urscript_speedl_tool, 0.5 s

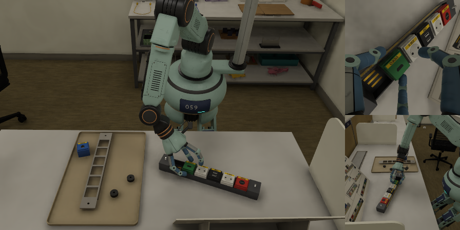R 84 803 732, 59 77 -24, 2 -31 -95, 65, tips 0 -41 147, 34 20 146, -36 21 146. Base. Camera 855, 1 62 79, 100 -2 0

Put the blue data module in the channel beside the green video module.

speedl(in_tool([-0.012, 0.008, -0.125, 0.31, 0.18, -0.44]), a=5)
rq_move(138)
set_thumb([0.000, 0.000, 0.000])
set_index([0.002, 0.000, 0.000])
set_middle([0.000, 0.000, 0.000])
set_base([0.000, 0.000, 0.000])
